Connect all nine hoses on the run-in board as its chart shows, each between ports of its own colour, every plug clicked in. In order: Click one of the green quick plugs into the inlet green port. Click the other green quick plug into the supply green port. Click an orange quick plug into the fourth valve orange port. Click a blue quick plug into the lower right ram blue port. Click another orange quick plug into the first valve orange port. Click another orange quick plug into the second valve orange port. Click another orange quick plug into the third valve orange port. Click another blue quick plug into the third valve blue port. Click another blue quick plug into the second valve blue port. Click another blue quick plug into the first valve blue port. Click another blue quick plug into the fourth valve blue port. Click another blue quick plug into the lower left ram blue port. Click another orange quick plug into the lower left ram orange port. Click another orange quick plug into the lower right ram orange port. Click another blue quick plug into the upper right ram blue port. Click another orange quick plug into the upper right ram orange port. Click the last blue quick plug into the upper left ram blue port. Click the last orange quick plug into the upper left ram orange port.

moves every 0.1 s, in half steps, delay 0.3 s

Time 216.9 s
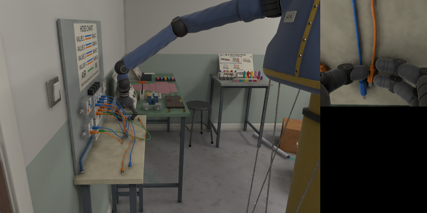C518 R446648626500599517400499503008t500481658i515512659m485510660e536497635

Ri500497501
Ri500500501
Rt500504499m500498499
R506506498i500500501
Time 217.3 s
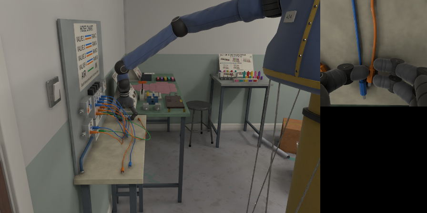C518 R446648626500599517400499503006t500481658i515508659m485510660e536497635

R506496498
R504484499t500503500
R504474499502500499500t500503499i500498499m500497499
R505468496t500504499m500496499
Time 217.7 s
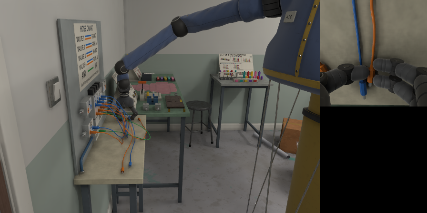C518 R446648626500599517400499503005t500482657i515508659m485510659e536497635

R505468496i500497498e480504475
R503468497t500505498i500496498m500495498e476504473
R503478497
Rt500506497i500495498m500494497
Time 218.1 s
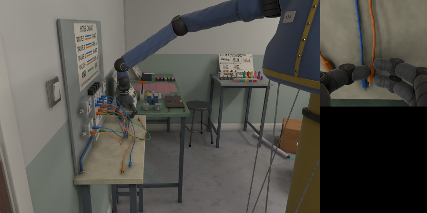C518 R446643626500598517400500502004t500483658i515509660m485510660e537495636

Rt500507497
R502500499
Rt500508496i500494497m500492496
R503496497500496500500
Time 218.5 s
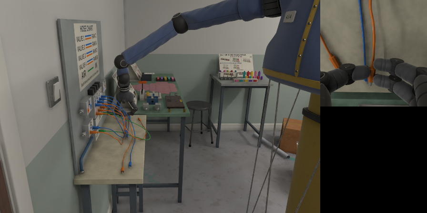C518 R446639626500598517400500502004t500483658i515508660m485510661e537492637

R502492496500492500500
R501486494500486500500t500509495i500493496m500491495
R501482492500478500500
R498476488500470500500t500510495i500492496m500490495
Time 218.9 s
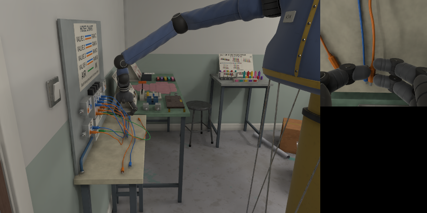C518 R446639626500598517400500501003t500483659i515508660m485510661e537492637

R497472487498464501500
R496468485498462501500t500511494i500491495m500489494
R497468490500462500500t500512493i500490494
R497468487500462500500t500513493m500488493e483496485
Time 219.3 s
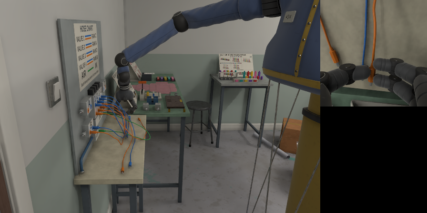C518 R445636625497598517401500486003t500483659i515508660m485510661e538490639

R494468487497460500500e488494489
R496468485497460500500t500514492i500489494m500487493e484496487
R496468488500460500500
R494466487498460501500
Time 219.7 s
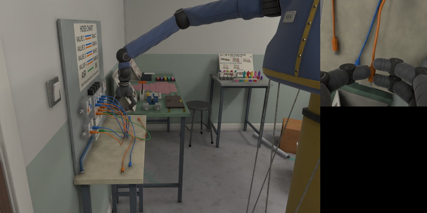C518 R443628622491599515410499455003t500483659i515508661m485510661e541484643

R496468488497462500500t500515491i500488493m500486492
R497468487499462498500
R496466485500460500500t500516490i500487492m500485491
R494468487498460501500
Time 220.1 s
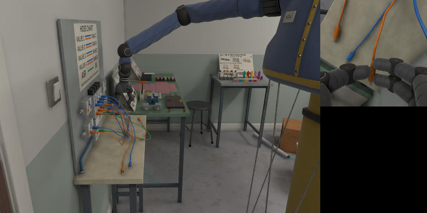C518 R441622620488599511425498434003t500483659i515508661m485510662e543480645

R494468487497460500500t500517489i500486491m500484490
R494470487499462498500e475496479
R496472485499462498500
R493480485499460498500t500519489i500485491m500483490
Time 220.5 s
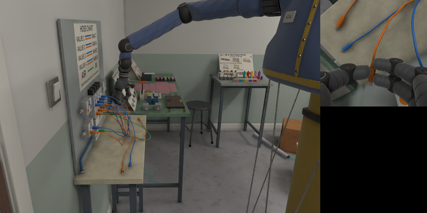C518 R440616617485599507447498415003t500484659i515508661m485510662e546477648

R493492485497460500500
R492504486498462501500t500519488i500484490m500482489
R491512489500466500500
R487516490500472500500
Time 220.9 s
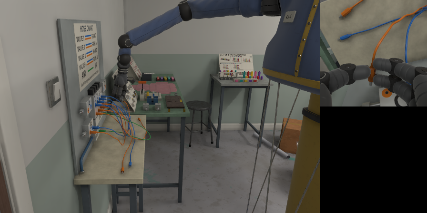C518 R438610614485599501477497403003t500484659i515508661m485510662e546473648

R483514491500478500500
R483510495500486500500t500517489i500486491m500484490
R485504494500494500500t500515491i500488492m500485492
R489500496500498500500
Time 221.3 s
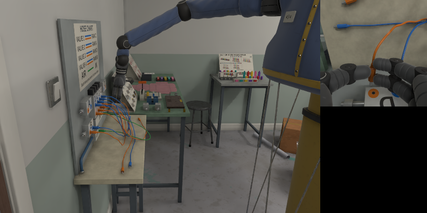C518 R435612612485599497499497400003t500484660i515508661m485510662e544474646

R493498498e463516463
hold
hold
hold
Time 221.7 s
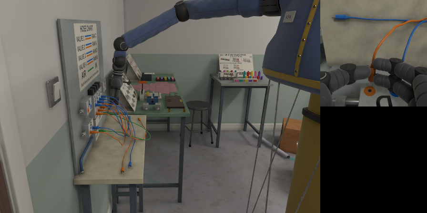C518 R431614612485599496506497400003t500484660i515508661m485510662e540475643

R499498498
R496498498
R493498498
R493500498498502501500
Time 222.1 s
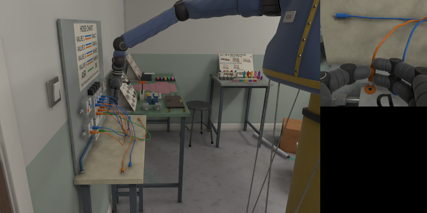C518 R430614612485599496506497400003t500484660i515508661m485510662e539474642

R492498496
R492498499
R493498498
R493500498t500516490i500487492m500485491
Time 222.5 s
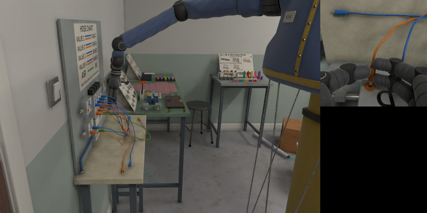C518 R428614612485599495505496400003t500484660i515508662m485510662e539474641

Rt500517489i500485491m500483490
Rt500519488i500484490m500482489
Rt500520487i500483489m500481488
hold
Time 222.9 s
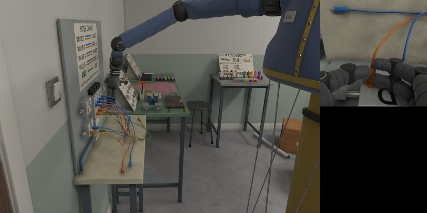C518 R426614612485599495505496400003t500484660i515508662m485510662e537475640

R502498499
R496498498
R492496496
R488496497
R485496497
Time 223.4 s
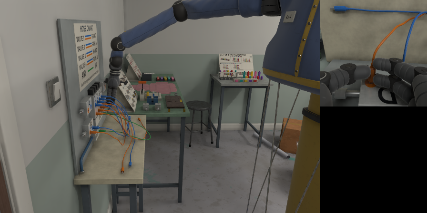C518 R426614612485599495505496400002t500484660i515508662m485510662e537475640

R482496497501500502500
R485496497
hold
hold
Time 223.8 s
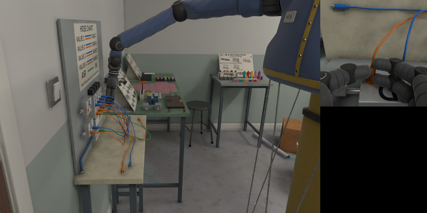C518 R424614612485599495505496400002t500484660i515508662m485510662e536475639

R496496498
R503496497m500481488
Rt500515490i500489492m500487491
R503496497t500505496i500500496m500498495
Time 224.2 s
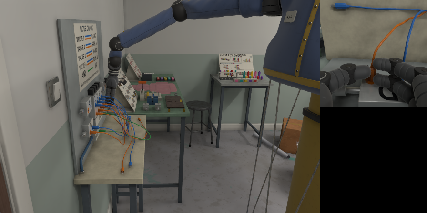C518 R424614612485599496505497400002t500484660i515508662m485510662e536475638

Rt500498499i500508498m500506498
Rt500497499i500509499m500507498
Ri500509500m500507499
Ri500504500m500506500
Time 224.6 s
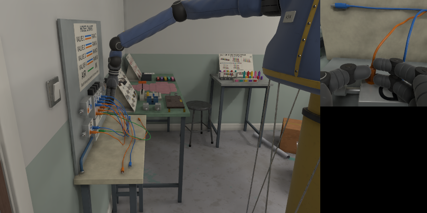C518 R424614612485599496505497400003t500484659i515509661m485511661e536475639

Rm500504500
R503498497
R509488498
R512478498
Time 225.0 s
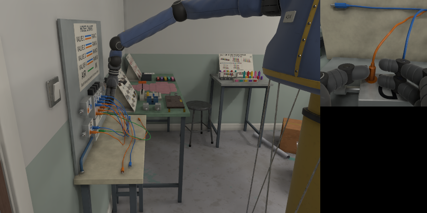C518 R424613612484599496505496400014t500481659i515518660m485518660e536475639

R513480500500504500500m500499500
R515488503502510499500m500498500
R520492509502516499500
R524492514500522500500e490514490
